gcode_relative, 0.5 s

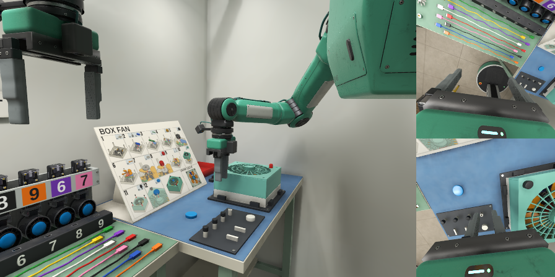R 417 -247 114, 0 0 -100, -22 -98 0, 29. L 529 229 322, 0 0 -100, 0 -100 0, 110. Base. Camera 228 511 336, 29 -95 -13, -96 -30 1

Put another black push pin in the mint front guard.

T1 G91 G1 X-21.2 Y68.7 Z-50.1 A-0.7 B-0.2 C0.0 S29.0
T2 G91 G1 X-0.1 Y0.7 Z-0.1
